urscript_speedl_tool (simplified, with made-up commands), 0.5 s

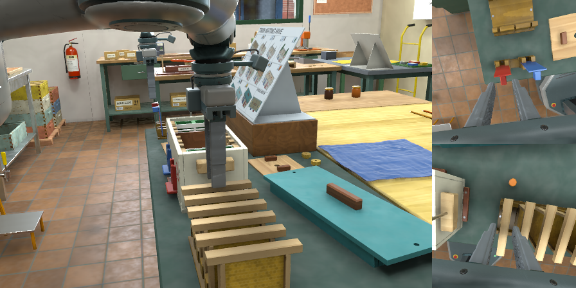R -8 264 676, 0 100 -1, 19 -1 -98, 33. L -240 249 1474, 1 100 0, 19 0 -98, 36. Base. Camera 393, -1 29 96, 100 3 0

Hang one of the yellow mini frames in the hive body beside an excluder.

right: speedl(in_tool([0.000, 0.000, 0.010, 0.00, 0.00, 0.00]), a=5)
right: rq_move(189)
left: speedl(in_tool([0.000, 0.000, 0.000, 0.00, 0.00, 0.00]), a=5)
left: rq_move(184)
set_base([0.000, 0.000, 0.000])
